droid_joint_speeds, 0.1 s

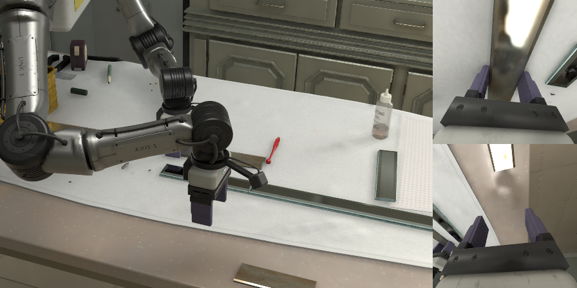R joints 10 54 -6 100 55 -101 26, 430 -497 137, 0 0 -100, -25 -97 0, 71. L joints 24 2 -69 96 23 -103 61, 315 -89 16, 1 0 -100, -19 -98 0, 56. Torso joints 384. Camera 517 -1604 950, -6 85 -52, 100 8 2

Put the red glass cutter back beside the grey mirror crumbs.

[0.00, 0.00, 0.00, 0.00, 0.00, 0.00, 0.00, 0.24, 0.00, 0.00, 0.00, 0.00, 0.00, 0.00, 0.00, 0.51, 0.000]
